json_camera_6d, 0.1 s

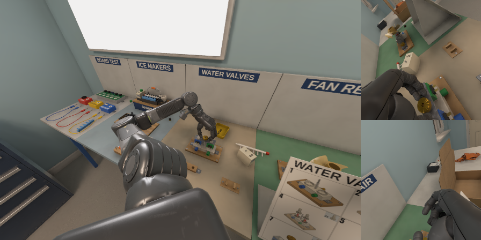R 561 87 255, 29 -4 96, 94 18 -28, 19, tips 17 23 106, 17 71 108, 6 43 74, -10 40 66, -21 39 59. L 132 90 644, 4 78 62, -89 -26 38, 31, tips 15 -24 124, 24 -70 126, 6 -69 125, -10 -41 61, -22 -39 56. Base. Head 72 38. Camera 580, -4 -78 -62
{"right": {"position": [0.561, 0.087, 0.255], "rotation": [0.159, -0.983, -0.088, 0.944, 0.178, -0.277], "gripper": 0.019, "thumb": [0.017, 0.023, 0.106], "index": [0.017, 0.071, 0.108], "middle": [0.006, 0.043, 0.074], "ring": [-0.010, 0.040, 0.066], "little": [-0.021, 0.039, 0.059]}, "left": {"position": [0.132, 0.090, 0.644], "rotation": [-0.454, 0.564, -0.689, -0.890, -0.257, 0.376], "gripper": 0.031, "thumb": [0.015, -0.024, 0.124], "index": [0.024, -0.070, 0.126], "middle": [0.006, -0.069, 0.125], "ring": [-0.010, -0.041, 0.061], "little": [-0.022, -0.039, 0.056]}, "base": [0.000, 0.000, 0.000], "head": [1.262, 0.655]}

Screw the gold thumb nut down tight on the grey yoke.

{"right": {"position": [0.561, 0.087, 0.255], "rotation": [0.159, -0.983, -0.088, 0.944, 0.178, -0.278], "gripper": 0.019, "thumb": [0.017, 0.023, 0.106], "index": [0.017, 0.071, 0.108], "middle": [0.006, 0.043, 0.074], "ring": [-0.010, 0.041, 0.066], "little": [-0.021, 0.039, 0.059]}, "left": {"position": [0.132, 0.090, 0.644], "rotation": [0.012, 0.617, -0.787, -0.999, 0.032, 0.010], "gripper": 0.031, "thumb": [0.016, -0.023, 0.124], "index": [0.024, -0.070, 0.126], "middle": [0.006, -0.069, 0.125], "ring": [-0.009, -0.039, 0.064], "little": [-0.021, -0.039, 0.059]}, "base": [0.000, 0.000, 0.000], "head": [1.261, 0.655]}
